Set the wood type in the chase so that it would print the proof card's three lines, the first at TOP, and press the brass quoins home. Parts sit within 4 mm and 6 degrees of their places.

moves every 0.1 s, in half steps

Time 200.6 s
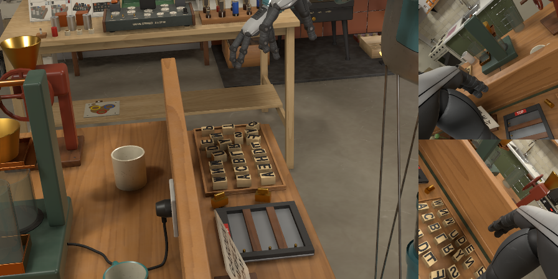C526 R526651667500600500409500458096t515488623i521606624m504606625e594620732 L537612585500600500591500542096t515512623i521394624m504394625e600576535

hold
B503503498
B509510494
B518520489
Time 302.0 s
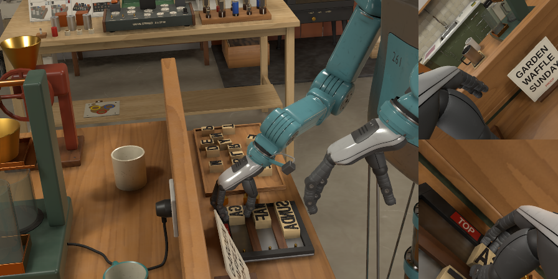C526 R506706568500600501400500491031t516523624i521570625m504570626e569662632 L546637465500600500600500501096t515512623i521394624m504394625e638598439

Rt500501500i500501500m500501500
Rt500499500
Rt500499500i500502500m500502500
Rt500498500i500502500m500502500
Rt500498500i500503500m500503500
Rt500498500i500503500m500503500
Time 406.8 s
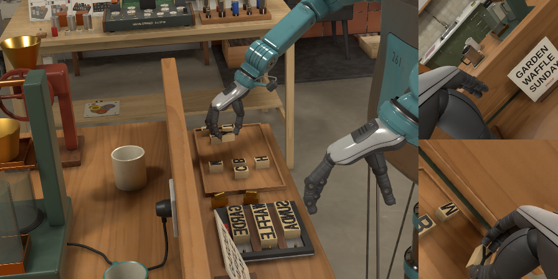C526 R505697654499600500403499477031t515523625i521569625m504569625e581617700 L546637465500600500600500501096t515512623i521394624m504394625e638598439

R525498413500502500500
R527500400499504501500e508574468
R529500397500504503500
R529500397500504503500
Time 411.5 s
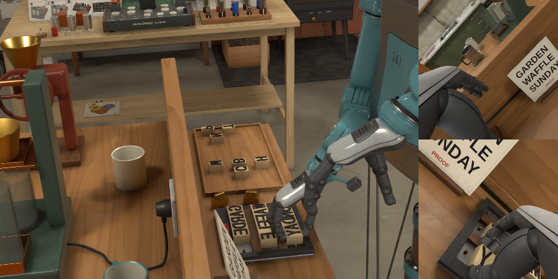C526 R535705546500600498400500492033t515522625i521570626m504570626e584666618 L546637465500600500600500501096t515512623i521394624m504394625e638598439

Rt500498500i500502500m500503500
Rt500498500i500502500m500504500
Rt500497500i500503500m500505500
Rm500505500
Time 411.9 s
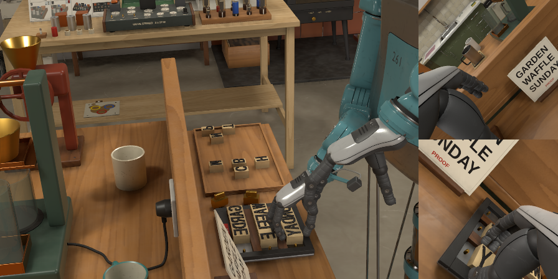C526 R535705546500600498400500492038t515520625i521573626m504572625e584666618 L547637465500600500600500501096t515512623i521394624m504394625e638598439

Rm500505501
Rm500505501
Rm500506501
R497500500
R499492501500500497500m500506501
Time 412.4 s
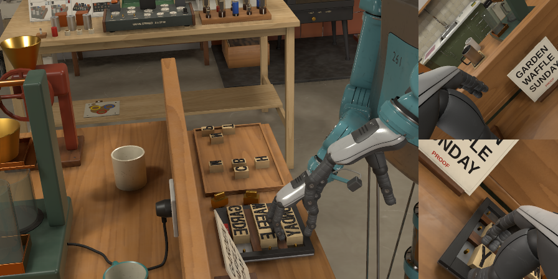C526 R536705546500600498400500493041t515518625i521574626m504573625e584666618 L547637465500600500600500501096t515512623i521394624m504394625e638598439

R499476501m500506501
R497464506501498499500
R494466520503492497500m500498500
R486476541503484494500t500501500m500496500
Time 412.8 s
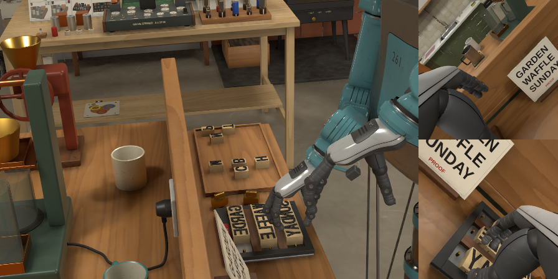C526 R535699548501600499400501490043t515518625i521574626m504578626e583666619 L546637465500600500600500501096t515512623i521394624m504394625e638598439

R477488566502476490500
R471496583505468487500
R469498593507464487500e462486597
R468496597509462489500
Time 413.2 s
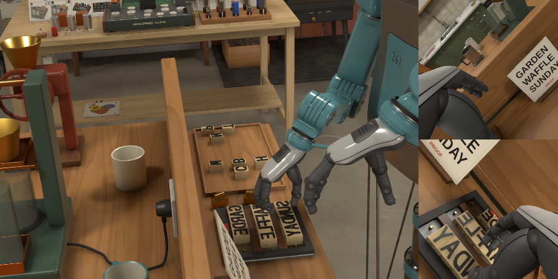C526 R530698565509600504405510469041t515519625i521574626m504575626e577665636 L546637465500600500600500501096t515512623i521394624m504394625e638598439

R466496601507462490500
R466498601507462490500
R469498601507462493500
R471498600507462496500
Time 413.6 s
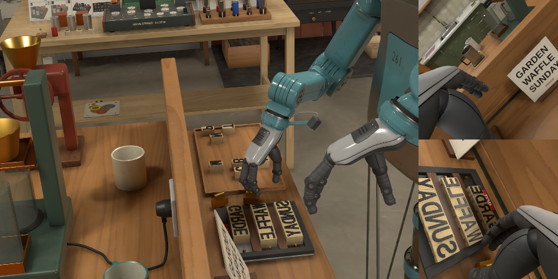C526 R523697587512598513419517444041t515519625i521574626m504575626e571658657 L546637465500600500600500501096t515512623i521394624m504394625e638598439

R471500600507462496500
R469500601506462497500
R469500601503462500500
R472502601503462503500
